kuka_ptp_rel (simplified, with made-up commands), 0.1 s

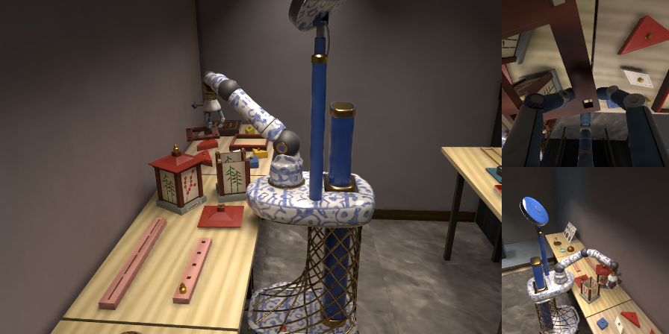R joints 19 51 -57 64 41 84 50, 455 -408 283, 0 0 -100, -46 -89 0, 34, tips 0 -23 146, 22 13 145, -22 13 146. Torso joints 579. Base. Camera -4 1629 920, 12 -91 -39, -99 -12 -3

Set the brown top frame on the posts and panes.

PTP_REL {A1 -2.75, A2 -2.93, A3 -1.33, A4 6.36, A5 -1.84, A6 -2.39, A7 -1.78}
GRIP(18.7)
